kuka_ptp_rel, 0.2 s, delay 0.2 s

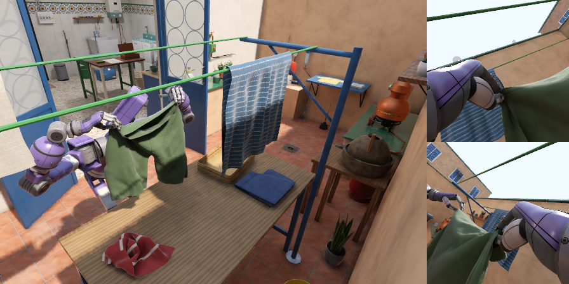R joints 135 63 -37 104 124 -50 -3, 437 -144 506, 39 75 -53, 24 47 85, 0, tips 15 49 120, 21 59 126, 2 55 125, -12 51 122. L joints 147 74 -44 120 83 -51 37, 438 196 525, 78 -46 -43, -37 21 -90, 0, tips 18 -45 121, 21 -59 126, 5 -53 124, -13 -51 121. Torso joints 262. Base. Camera 1371 -599 995, -56 66 -50, 75 66 4

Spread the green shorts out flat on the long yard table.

R: PTP_REL {A1 0.15, A2 0.13, A3 0.07, A4 0.21, A5 0.01, A6 0.01, A7 0.22}
L: PTP_REL {A1 0.17, A2 0.10, A3 0.13, A4 0.12, A5 0.14, A6 -0.15, A7 0.07}
SET_base({forward -42.9, left 0.0, turn_left -0.07})
